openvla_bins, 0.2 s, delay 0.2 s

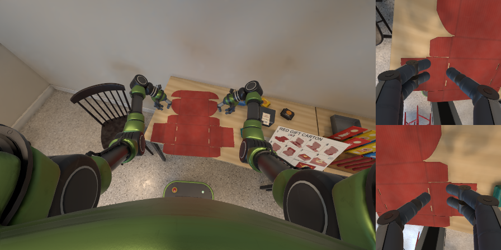R 231 -93 943, -17 43 89, 98 13 12, 25, tips 0 -21 145, 12 20 147, -12 20 147. L -151 -117 954, 17 45 88, 98 -1 -18, 25, tips 0 21 146, 12 -21 147, -12 -21 147. Base. Camera 1768, 0 -44 -90

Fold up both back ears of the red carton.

128 134 140 128 128 128 50 128 128 128 128 128 128 128 128 128 128 134 140 128 128 128 51 128 128 128 128 128 128 128 128 128 128 128 128
